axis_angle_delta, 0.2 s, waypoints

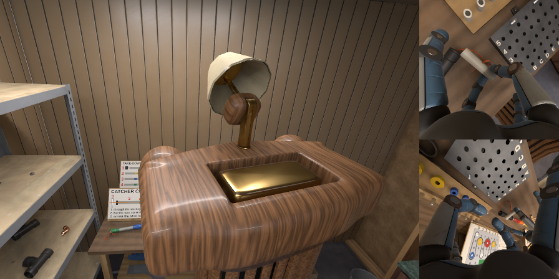R 499 -421 198, 6 31 -95, 18 93 31, 24, tips 0 -22 163, 144 0 159, 0 22 163, -146 0 158. L 512 -193 86, 5 -45 -89, -16 -88 44, 16, tips 0 17 179, 115 0 177, 0 -19 179, -116 0 177. Base. Camera -453 298 1127, 86 -33 -39, -33 -94 5

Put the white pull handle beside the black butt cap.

right position: 0.0 0.0 0.0; gripper: 2.4; thumb: 0.0 0.0 0.0; index: 0.2 0.0 -0.2; middle: 0.0 0.0 0.0; ring: 0.0 0.0 0.0
left position: -0.1 -0.1 -1.1; rotation: 0.97 0.06 -0.25 12.1; gripper: 0.1; thumb: 0.0 -0.8 -0.4; index: 0.0 0.0 0.0; middle: 0.0 1.1 -0.5; ring: 0.0 0.0 -0.1
base: 0.0 0.0 0.0
